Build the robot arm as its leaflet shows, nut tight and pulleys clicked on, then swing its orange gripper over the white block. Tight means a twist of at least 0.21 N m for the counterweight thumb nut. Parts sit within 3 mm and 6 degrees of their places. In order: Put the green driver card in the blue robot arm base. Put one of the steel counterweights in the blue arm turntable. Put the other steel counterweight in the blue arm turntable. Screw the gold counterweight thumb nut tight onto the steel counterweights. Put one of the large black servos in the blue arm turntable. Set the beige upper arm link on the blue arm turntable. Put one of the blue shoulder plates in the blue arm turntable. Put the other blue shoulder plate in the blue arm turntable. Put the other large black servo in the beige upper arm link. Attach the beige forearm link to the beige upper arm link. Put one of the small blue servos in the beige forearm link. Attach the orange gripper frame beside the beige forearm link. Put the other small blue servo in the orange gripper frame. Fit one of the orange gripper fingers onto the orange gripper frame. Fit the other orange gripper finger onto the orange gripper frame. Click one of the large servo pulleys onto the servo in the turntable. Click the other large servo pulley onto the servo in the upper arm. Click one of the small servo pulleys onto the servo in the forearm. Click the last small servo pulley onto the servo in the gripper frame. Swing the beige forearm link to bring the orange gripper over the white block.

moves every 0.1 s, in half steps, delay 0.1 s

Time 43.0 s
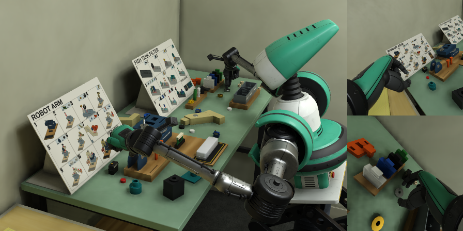C524 R574716838501600501520499598040t515519624i524574625m506575626r490540566l478539559e613678740 L469666564493585552567543439009t515470624i515436625m506457574r491460566l479461560e561663498

hold
hold
R498502502
R495506503502500500500
R495508503
R498512502
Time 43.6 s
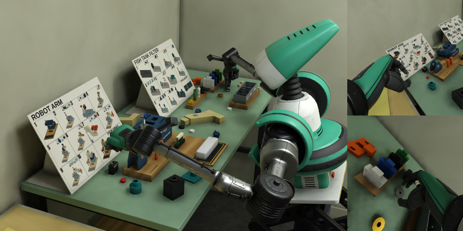C524 R574717838501600501520499598040t515519624i524574625m506575626r490540566l478539559e612678740 L469666564493585552567543439009t515470624i515436625m506457574r491460566l479461560e561663498

R500512500
R502512500
R500510500
R500510500
R500512500
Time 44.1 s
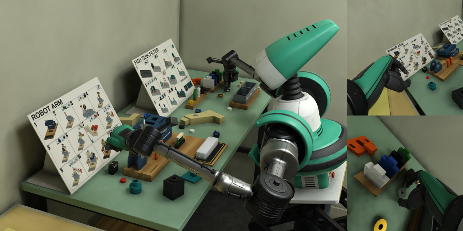C524 R573720839501600502520498598040t515519624i524574625m506575626r490540566l478539559e612679740 L469666564493585552567543439009t515470624i515436625m506457574r491460566l479461560e561663498

R500512500
R500512498
R500512498
hold
R500500502t499499500
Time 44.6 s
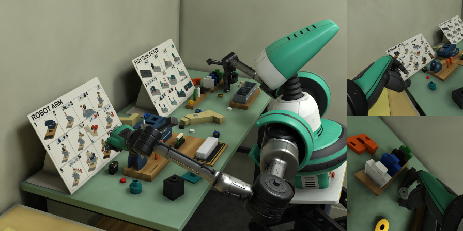C524 R573722838500600502520498598039t516520624i524574625m506575626r490540566l478539559e612680740 L469666564493585552567543439009t515470624i515436625m506457574r491460566l479461560e561663498

hold
hold
hold
hold
hold
Rt500504501i500495500m500494500
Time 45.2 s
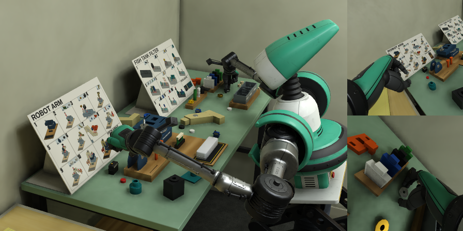C524 R573722839501600502520498598040t515519624i524574625m506575626r490540566l478539559e612680740 L469666564493585552567543439009t515470624i515436625m506457574r491460566l479461560e561663498

Rt500504500
Rt500505500i500495500m500494500
Rt500506500i500495500m500494500
Rt500505500i500495500m500494500
Rt500502500i500495500m500499499
